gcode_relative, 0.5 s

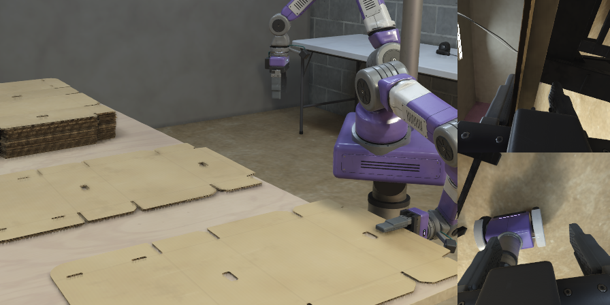R 380 -250 171, 0 0 -100, 0 -100 0, 94. L 2 432 -17, 70 71 0, 0 0 -100, 47. Camera -25 1876 637, 25 -92 -30, -97 -26 -1

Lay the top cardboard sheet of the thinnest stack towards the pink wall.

T2 G91 G1 X35.9 Y35.6 Z-1.8 A0.0 B0.0 C0.0 S46.3
